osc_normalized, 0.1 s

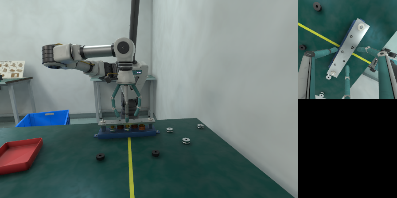R 626 -183 85, 0 0 -100, -97 24 0, 78, tips 0 -45 200, 39 22 200, -39 22 200. Base. Camera 1295 -349 329, -90 37 -24, 38 93 0

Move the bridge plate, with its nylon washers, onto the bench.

[0.001, 0.000, -0.022, -0.005, -0.003, 0.001, 0.11, 0.000, 0.000, 0.000, 0.000, 0.000, 0.000, 0.000, 0.000, 0.000, 0.000, 0.000, 0.000]
